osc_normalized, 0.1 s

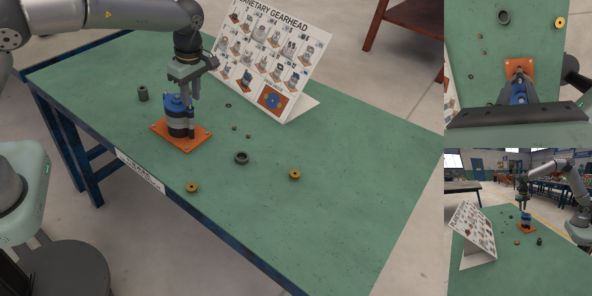R 578 97 974, 0 0 -100, -81 -59 0, 28. Base. Camera 477 -624 1509, 18 68 -71, 97 -23 3

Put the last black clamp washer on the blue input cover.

[0.065, 0.058, -0.001, -0.014, -0.015, -0.001, 0.50, 0.000, 0.000, 0.000]
